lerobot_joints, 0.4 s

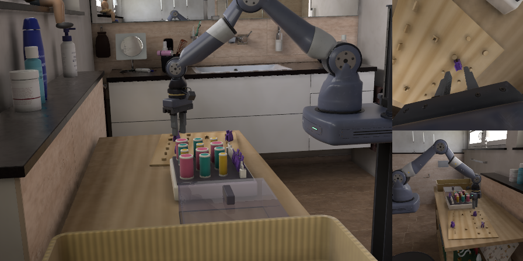R joints 10 60 66 0 54 -146, 606 -93 871, 0 0 -100, 69 72 0, 32. Torso joints 555. Base. Camera 703 1532 1256, -9 -97 -23, -99 10 -3
{"j1.pos": 9.7, "j2.pos": 59.9, "j3.pos": 66.5, "j4.pos": 0.0, "j5.pos": 53.6, "j6.pos": -145.9, "grip.pos": 29, "t1.pos": 554.6, "forward.pos": 0.0, "left.pos": 0.0, "turn_left.pos": 0.0}

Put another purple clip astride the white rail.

{"j1.pos": 9.8, "j2.pos": 61.8, "j3.pos": 66.2, "j4.pos": 0.2, "j5.pos": 51.8, "j6.pos": -148.2, "grip.pos": 29, "t1.pos": 554.6, "forward.pos": -0.1, "left.pos": 0.1, "turn_left.pos": 0.0}
